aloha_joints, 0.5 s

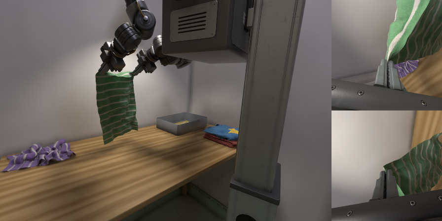R joints 69 26 -98 135 30 -110 159, 510 -104 406, 82 -1 -57, -57 0 -82, 2. L joints 119 -19 -139 135 -79 -45 161, 510 99 406, 82 0 -58, -58 0 -82, 2. Torso joints 945. Base. Camera -141 542 391, 56 -80 -21, -82 -57 2
[2.081, -0.334, -2.431, 2.353, -1.385, -0.785, 2.804, 0.02, 1.200, 0.455, -1.717, 2.352, 0.528, -1.920, 2.773, 0.02, 0.945, 0.000, 0.000, 0.000]

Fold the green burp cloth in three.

[2.080, -0.326, -2.434, 2.358, -1.383, -0.798, 2.797, 0.00, 1.200, 0.451, -1.717, 2.349, 0.527, -1.921, 2.774, 0.00, 0.945, 0.000, 0.000, -0.201]
